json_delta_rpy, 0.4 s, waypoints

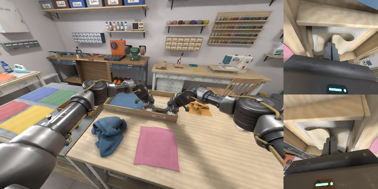R 723 -48 920, 30 42 -85, -94 0 -34, 2. L 724 61 920, 31 -42 -85, 94 0 34, 2. Base. Camera 136 20 1453, 80 19 -57, 23 -97 0

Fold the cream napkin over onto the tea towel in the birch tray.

{"right": {"position": {"x": -12.3, "y": -0.5, "z": -8.6}, "rotation": {"roll": -0.1, "pitch": 0.1, "yaw": 0.0}, "grip": 0.00}, "left": {"position": {"x": -11.8, "y": 0.6, "z": -8.3}, "rotation": {"roll": 0.1, "pitch": 0.0, "yaw": 0.0}, "grip": 0.00}, "base": {"forward": -0.1, "left": 0.0, "turn_left": 0.0}}
